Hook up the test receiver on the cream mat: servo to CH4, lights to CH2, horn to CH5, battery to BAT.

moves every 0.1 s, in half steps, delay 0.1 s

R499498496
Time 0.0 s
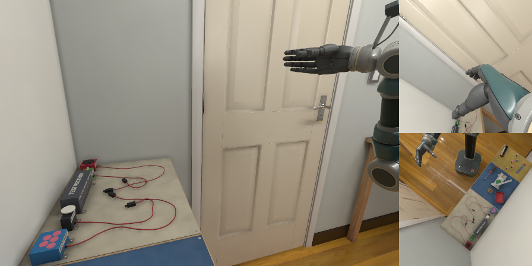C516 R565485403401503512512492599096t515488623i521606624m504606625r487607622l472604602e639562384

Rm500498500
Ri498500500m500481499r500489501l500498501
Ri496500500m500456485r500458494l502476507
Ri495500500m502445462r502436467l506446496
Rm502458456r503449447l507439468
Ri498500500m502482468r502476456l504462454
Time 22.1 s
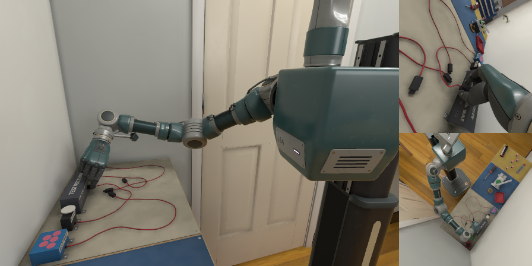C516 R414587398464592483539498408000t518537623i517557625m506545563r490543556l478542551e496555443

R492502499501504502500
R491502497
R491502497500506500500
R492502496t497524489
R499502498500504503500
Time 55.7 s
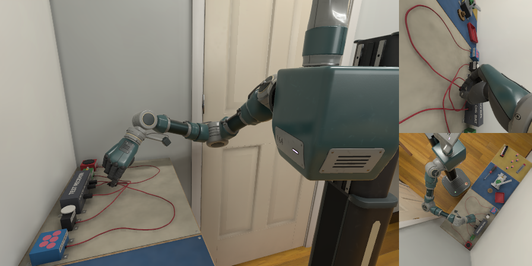C516 R432583398455589498499497400000t514537625i516559626m507544566r490540559l479540553e518561462

R453492548498464501500r500501499l500501499
R450504544500466500500m500501498
R453512540500468500500r499501499l500501499
R460518530500474500500
R470518521500480500500
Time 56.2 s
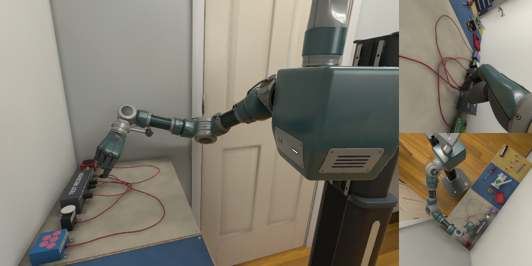C516 R419583410458589483530496405000t514537625i516559626m507545563r490541557l478541551e506555456

R480514509501488502500r500502499
R487508502501496502500
R494506499
hold
hold
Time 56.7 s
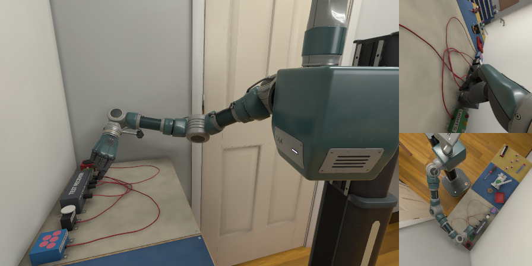C516 R413586412460589479539496408000t514537625i516559626m507545563r490543556l478541551e499552451

hold
R498500497
R494502495
R493500493t501510497
R494500495
R496498498
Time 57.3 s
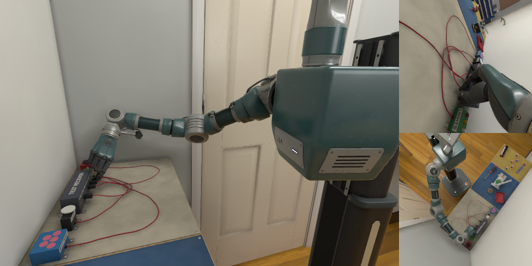C516 R412587412460589479539496408000t514537625i516559626m507545563r490543556l478541551e498552450

R498498497
R495498496t501512496i501488496
Rt502514495i502486495
R495498496t502516494i502485494
Rt502517494i503483494
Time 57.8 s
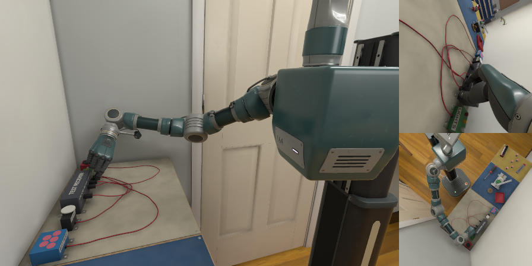C516 R411587412460589479539496408000t515537625i516558626m507545563r490543556l478541551e497551449

Rt501519493i502481493
hold
Rt502523491i503477490
R497500495t504529487i506471486
Rt504530486i506470485
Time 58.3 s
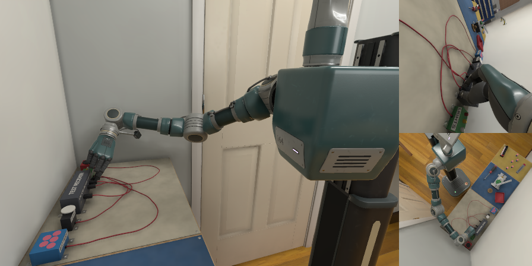C516 R411587412460589479539496408000t515537625i516558626m507545563r490543556l478541551e497551449

R495500496
R494500495
R490500492t503530486
R489500491
R485498489
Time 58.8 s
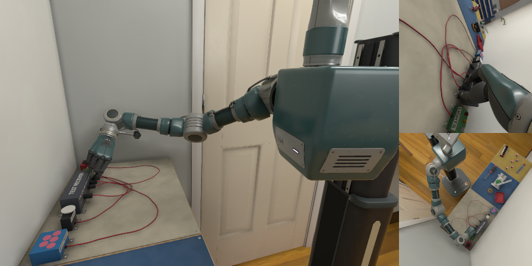C516 R411587412461590479539496408000t515537624i516558626m507545563r490543556l478541551e496551448

R484498487
hold
hold
hold
R493502493500504503500t499529486
R491502491500506503500
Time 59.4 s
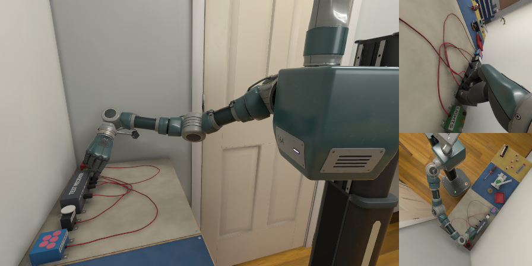C516 R409586411461590479539496408000t518538624i516558626m507545563r490543556l478541551e495550447

R491502491498506501500
R491502491498506501500
R497502495
R502502499
R506502501
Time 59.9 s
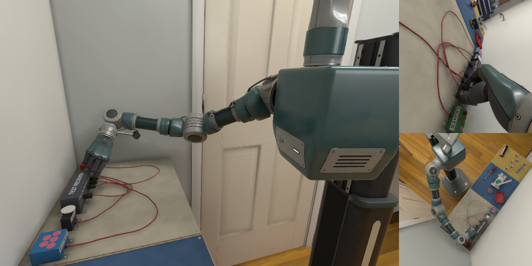C516 R409587411460589481535496407000t517538624i516558626m507545563r490543556l478541551e496551448

R508502501
Rt500529486
R504500499
hold
hold
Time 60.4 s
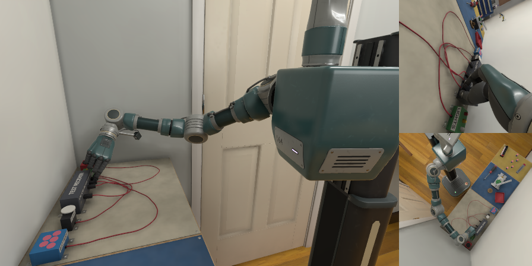C516 R410587411459589480535496407000t515538624i516558626m507545563r490543556l478541551e498552449

hold
hold
R506500501t501529487i506469484
hold
hold
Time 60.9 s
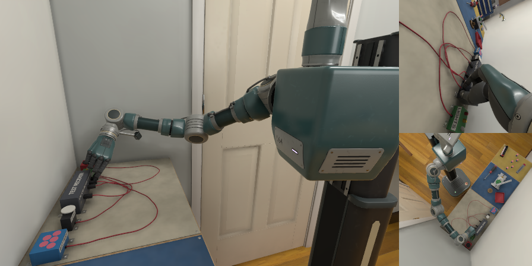C516 R410587411459589480535496406000t513538624i516558626m507545563r490543556l478541551e498552449

hold
R503500500t501515495i503484494
R503498500t501500500i499500500
R503496500t500499500i500501500
R503492500t500499500i500501500
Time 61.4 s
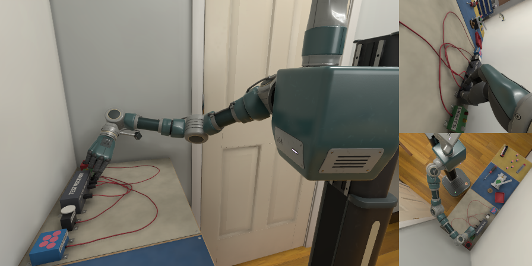C516 R410587412459589480535495406001t513536625i516560626m507545563r490543556l478541551e498552449

R503484500t500498499i500501499
R506474498t500497499i500501499
R514464488t501491500i499507499m500498503r500498504l500500502
R524458476m500497505r500499503l500499503
R541458461i499505500m500499507r500498507l501498506
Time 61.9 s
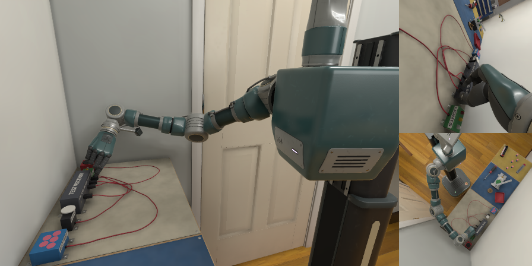C516 R411582411459589481535496406006t513533624i516563625m507544564r490543556l478541551e498551451

R556460454t501497500i500501500r500499504
R563466451t501499500m500500504r500500504l500500503
R561474455m500500502r500500502l500500502e526508523
R550484463m500500502r500500502l500500502
R537490472m500500502l501499502
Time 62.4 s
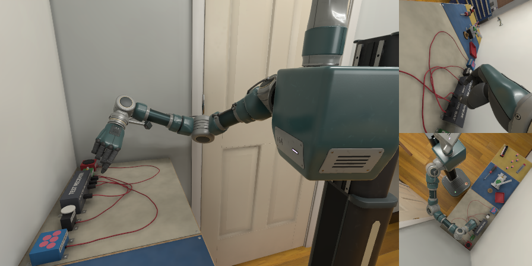C516 R426572400459589481535496406014t515526624i515568625m507542571r490541564l478540558e506554458

R520494483r500500502
R508496494m499501502r500499501
Rr500499501
R502500499
hold
hold
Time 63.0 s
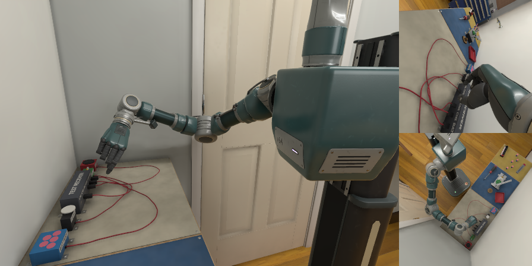C516 R430571397459589480535495406014t515526624i515568625m506543574r490540566l479539559e507555458

R500498497
R499498496
hold
hold
hold
hold
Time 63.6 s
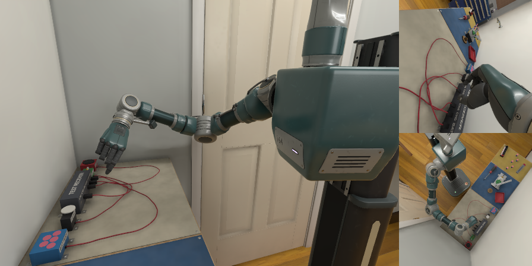C516 R429571397459589480535495406014t515526624i515568625m506543574r490540566l479539559e507555458

hold
hold
hold
hold
hold
